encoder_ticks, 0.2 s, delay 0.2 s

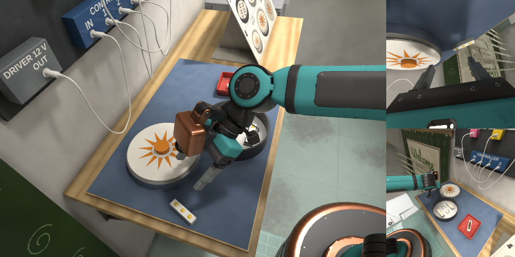R joints 18 -14 120 45 55 -76, 602 -41 97, 55 43 -72, -61 80 1, 80. Camera 508 247 580, 17 -64 -75, -98 -18 -7
2254,1890,3418,2563,2672,1185,80

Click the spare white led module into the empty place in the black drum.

2200,1928,3390,2594,2759,1050,80
